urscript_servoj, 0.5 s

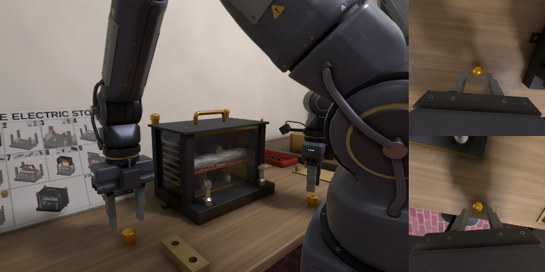R joints -35 36 -20 136 -27 17 28, 294 -125 64, 0 0 -100, 27 -96 0, 45. L joints 13 37 -6 102 -25 38 1, 450 334 60, 0 0 -100, -1 -100 0, 45. Torso joints 489. Base. Camera -1 492 311, 77 -62 -18, -63 -78 -1
servoj([-0.6035, 0.6270, -0.3458, 2.3773, -0.4647, 0.3024, 0.4882]) # right
rq_move(150) # right
servoj([0.2327, 0.6382, -0.1089, 1.7743, -0.4361, 0.6705, 0.0104]) # left
rq_move(150) # left
set_torso([0.489])
set_base([0.000, 0.000, 0.0000])

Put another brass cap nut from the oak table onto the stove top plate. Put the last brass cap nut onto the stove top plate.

servoj([-0.6080, 0.6447, -0.3564, 2.3849, -0.4762, 0.2729, 0.4923]) # right
servoj([0.2313, 0.6390, -0.1078, 1.7720, -0.4364, 0.6728, 0.0083]) # left
set_base([0.000, 0.000, 0.0001])
